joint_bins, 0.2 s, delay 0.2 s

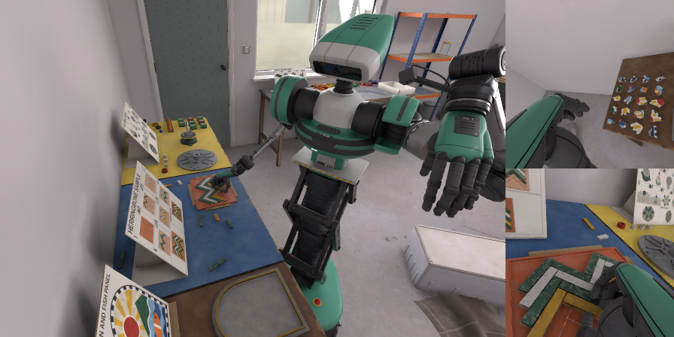R joints -56 14 19 119 -24 -42 105, 184 -465 9, 37 0 -93, 20 -98 8, 10, tips 18 29 107, 17 65 108, 6 43 71, -10 41 63, -22 41 56. L joints 82 58 -33 106 66 -115 40, 445 318 564, 0 0 -100, -98 -19 0, 96, tips 15 12 123, 21 -106 124, 4 -106 125, -13 -107 122, -28 -104 102. Torso joints 384. Base. Camera 942 268 837, -69 -48 -55, -58 81 3

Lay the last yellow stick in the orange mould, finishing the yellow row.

127 129 130 131 131 125 127 29 128 128 128 128 128 128 128 128 128 128 128 128 128 128 128 128 128 128 128 128 128 128 255 128 128 128 128 128 128 128 128 128 128 128 128 128 128 128 128 128 128 128
